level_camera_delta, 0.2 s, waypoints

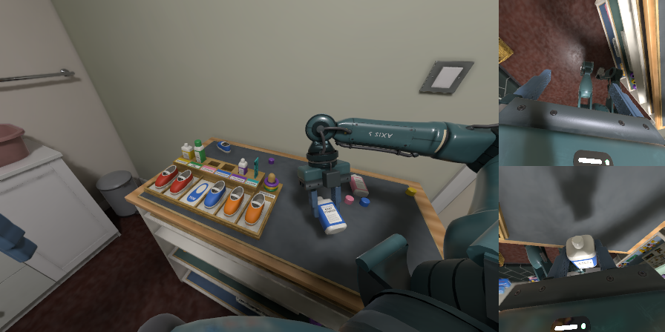R 196 341 282, 16 91 -37, 98 -11 16, 45. L -342 209 83, 0 100 0, 90 0 43, 110. Base. Camera 461, 0 58 81, 100 0 0

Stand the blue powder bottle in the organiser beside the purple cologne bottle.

R401471557549513489493 L500500500 B500499500
